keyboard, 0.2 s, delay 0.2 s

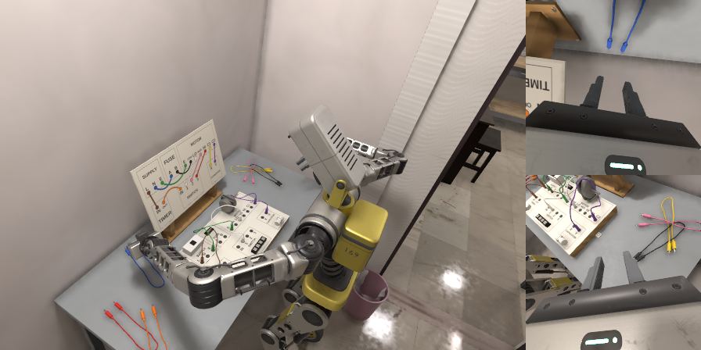R 300 942 1243, -71 66 -25, -34 -1 94, 36. L -347 999 757, -56 61 55, -71 0 -71, 36. Base. Camera 1960, 8 63 77, 99 -12 0

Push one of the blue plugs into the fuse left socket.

B 30 0 0.1
